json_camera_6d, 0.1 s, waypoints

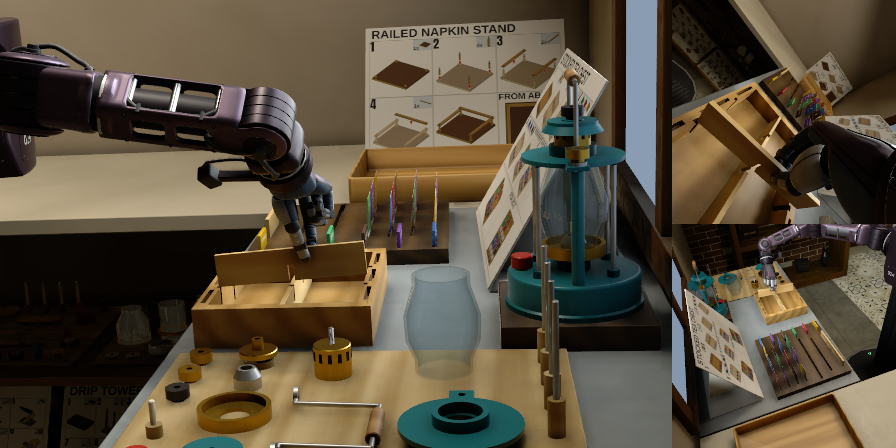R -37 31 1339, 22 94 27, 13 -30 95, 2, tips 13 31 104, 20 45 105, 5 46 105, -8 36 47, -18 35 43. Base. Camera 1263, -6 -97 -24
{"arm": {"position": [-0.037, 0.031, 1.339], "rotation": [-0.966, 0.178, 0.186, 0.127, -0.298, 0.946], "gripper": 0.002, "thumb": [0.013, 0.031, 0.104], "index": [0.020, 0.045, 0.105], "middle": [0.005, 0.046, 0.105], "ring": [-0.008, 0.036, 0.047], "little": [-0.018, 0.035, 0.043]}, "base": [0.000, 0.000, 0.000]}

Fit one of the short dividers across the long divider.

{"arm": {"position": [-0.038, 0.038, 1.336], "rotation": [-0.966, 0.178, 0.186, 0.127, -0.298, 0.946], "gripper": 0.000, "thumb": [0.013, 0.039, 0.102], "index": [0.019, 0.041, 0.104], "middle": [0.005, 0.042, 0.103], "ring": [-0.008, 0.035, 0.047], "little": [-0.018, 0.035, 0.043]}, "base": [0.000, 0.000, 0.000]}
